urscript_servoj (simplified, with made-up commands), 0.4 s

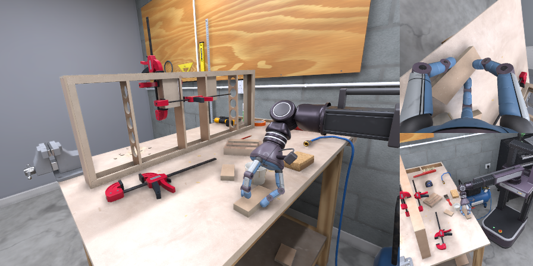R joints 24 95 100 40 -87 -26, 706 -124 26, 32 56 -76, 94 -10 32, 41, tips 0 -31 146, 19 11 143, -26 19 146. Torso joints 614. Camera 666 335 330, 34 -90 -27, -94 -34 -7
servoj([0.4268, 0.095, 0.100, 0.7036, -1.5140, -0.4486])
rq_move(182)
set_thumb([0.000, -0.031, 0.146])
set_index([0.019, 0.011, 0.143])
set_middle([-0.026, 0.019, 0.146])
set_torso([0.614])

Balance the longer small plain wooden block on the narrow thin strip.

servoj([0.4247, 0.094, 0.099, 0.6963, -1.5092, -0.4498])
rq_move(213)
set_thumb([0.000, -0.022, 0.143])
set_index([0.016, 0.009, 0.143])
set_middle([-0.017, 0.007, 0.143])
set_torso([0.615])
